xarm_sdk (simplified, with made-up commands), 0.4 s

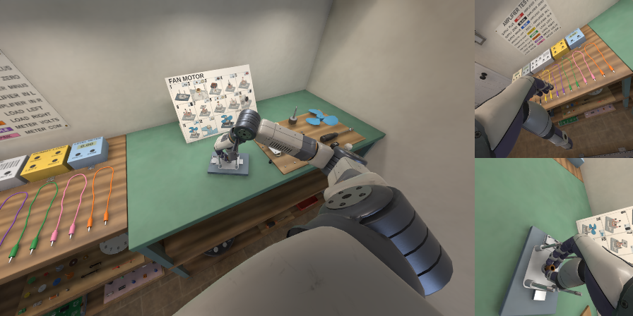R 506 -287 47, 4 -25 -97, 83 55 -11, 8, tips 15 35 125, 23 56 125, 6 59 126, -10 43 57, -22 41 52. L 380 400 304, 0 0 -100, -100 0 0, 96, tips 15 12 123, 21 -106 124, 4 -106 125, -13 -107 122, -28 -104 102. Base. Camera 114 -47 531, 55 -40 -73, -59 -81 0
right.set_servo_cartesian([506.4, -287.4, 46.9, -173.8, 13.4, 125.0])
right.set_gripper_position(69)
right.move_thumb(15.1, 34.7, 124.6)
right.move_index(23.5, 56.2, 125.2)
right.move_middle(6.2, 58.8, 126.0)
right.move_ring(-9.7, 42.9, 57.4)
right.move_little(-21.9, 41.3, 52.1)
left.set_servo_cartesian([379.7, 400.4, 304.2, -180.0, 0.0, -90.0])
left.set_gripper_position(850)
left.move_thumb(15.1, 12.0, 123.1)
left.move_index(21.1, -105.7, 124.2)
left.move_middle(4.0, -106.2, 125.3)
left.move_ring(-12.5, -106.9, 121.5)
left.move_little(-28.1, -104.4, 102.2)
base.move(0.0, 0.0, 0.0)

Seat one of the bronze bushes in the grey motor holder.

right.set_servo_cartesian([507.0, -287.1, 45.0, -178.2, 9.3, 124.4])
right.set_gripper_position(0)
right.move_thumb(15.2, 44.4, 121.7)
right.move_index(22.9, 54.3, 125.0)
right.move_middle(6.2, 52.5, 123.8)
right.move_ring(-10.7, 43.0, 56.4)
right.move_little(-21.2, 41.1, 51.6)
left.set_servo_cartesian([380.0, 400.2, 303.7, -180.0, 0.0, -90.0])
base.move(0.0, -0.1, 0.0)
